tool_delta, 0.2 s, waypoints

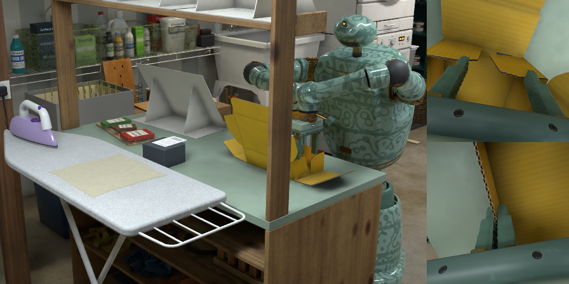R 329 741 2170, 10 99 -13, -78 0 -63, 3. L 319 701 2021, 0 100 1, -77 0 -64, 76. Base. Camera 1614, 0 31 95, 100 0 0

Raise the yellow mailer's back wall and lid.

R500502501499500501497 L501488505502500500496 B500500500
